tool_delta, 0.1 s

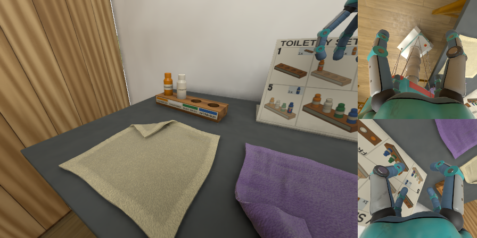R 349 3 289, -1 100 1, -89 -1 46, 69, tips 0 -41 123, 41 0 123, 0 41 123, -41 0 123. L -291 20 4, 0 100 -1, -43 1 90, 126, tips 0 73 123, 73 0 123, 0 -73 123, -73 0 123. Base. Head -25 28. Camera 207, 0 46 89, 100 0 0

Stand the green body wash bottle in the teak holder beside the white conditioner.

R503465496501500506501t500500500i500500500m500500500r500500500 L500500500 B500500500
